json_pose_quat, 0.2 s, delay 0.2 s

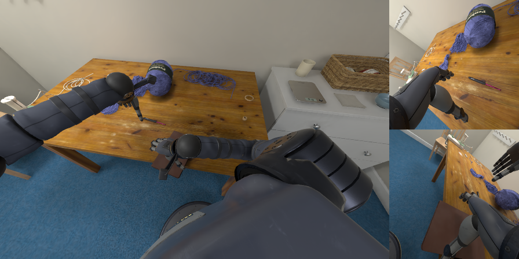R 370 -84 54, 2 1 -100, 92 38 2, 96, tips 15 -36 106, 21 130 107, 4 130 108, -13 130 105, -30 123 85. L 607 -72 164, 0 0 -100, -100 0 0, 96, tips 15 12 123, 21 -106 124, 4 -106 125, -13 -107 122, -28 -104 102. Head -35 53. Camera 110 -43 585, 49 -35 -80, -58 -81 0
{"right": {"position": [0.370, -0.084, 0.054], "rotation": [0.005, 0.557, 0.831, 0.009], "gripper": 0.096, "thumb": [0.015, -0.036, 0.106], "index": [0.021, 0.130, 0.107], "middle": [0.004, 0.130, 0.108], "ring": [-0.013, 0.130, 0.105], "little": [-0.030, 0.123, 0.085]}, "left": {"position": [0.607, -0.072, 0.164], "rotation": [0.000, -0.708, 0.707, 0.000], "gripper": 0.096, "thumb": [0.015, 0.012, 0.123], "index": [0.021, -0.106, 0.124], "middle": [0.004, -0.106, 0.125], "ring": [-0.013, -0.107, 0.122], "little": [-0.028, -0.104, 0.102]}, "head": [-0.619, 0.929]}

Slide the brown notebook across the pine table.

{"right": {"position": [0.380, -0.100, 0.050], "rotation": [0.005, 0.496, 0.868, 0.008], "little": [-0.030, 0.125, 0.083]}, "head": [-0.618, 0.928]}
